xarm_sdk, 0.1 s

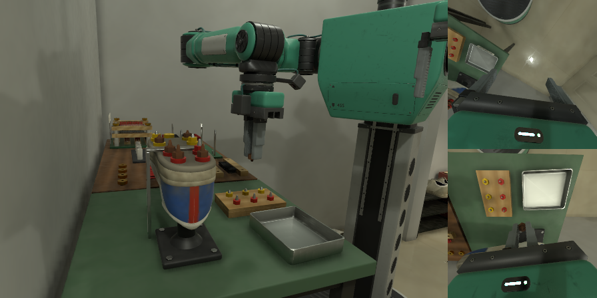R 573 -53 162, 0 0 -100, 23 97 0, 15. L 473 252 295, -1 0 -100, 0 100 0, 110. Camera 1001 299 286, -68 -70 -21, -72 69 4
right.set_servo_cartesian([573.5, -53.3, 162.4, -179.8, 0.2, 166.8])
right.set_gripper_position(117)
left.set_servo_cartesian([472.8, 252.4, 294.9, 179.9, -0.4, 180.0])
left.set_gripper_position(850)

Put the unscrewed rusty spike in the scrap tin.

right.set_servo_cartesian([557.5, -0.2, 132.4, -180.3, 0.2, 163.8])
right.set_gripper_position(1)
left.set_servo_cartesian([473.5, 252.8, 295.1, 179.9, -0.4, 180.0])
